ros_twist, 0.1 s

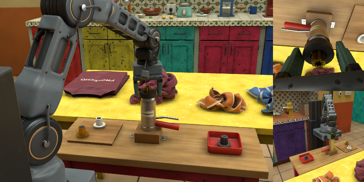R 482 -205 182, 1 0 -100, -28 96 0, 68. Base. Camera -501 -380 564, 91 20 -35, 20 -98 -3

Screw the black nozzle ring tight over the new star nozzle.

twist: {linear: {x: -0.008, y: -0.007, z: -0.001}, angular: {x: 0.00, y: 0.00, z: 0.78}}
gripper: {position: 0.068}
cmd_vel: {linear: {x: 0.000, y: 0.000}, angular: {z: 0.00}}
